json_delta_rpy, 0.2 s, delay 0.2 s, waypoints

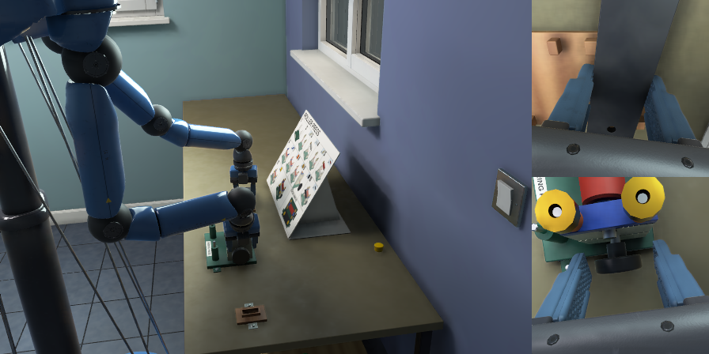R 414 -130 84, 17 46 -87, 95 -30 3, 60. L 593 231 26, 0 0 -100, 87 -49 0, 49. Base. Camera -76 -1279 868, 41 81 -42, 89 -46 -3

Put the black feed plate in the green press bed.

{"right": {"position": {"x": 31.3, "y": -19.0, "z": 36.4}, "rotation": {"roll": -7.8, "pitch": -7.6, "yaw": 11.8}, "grip": 0.50}, "left": {"position": {"x": -0.3, "y": -0.1, "z": 42.2}, "rotation": {"roll": 0.5, "pitch": -0.1, "yaw": -0.5}, "grip": 0.43}}
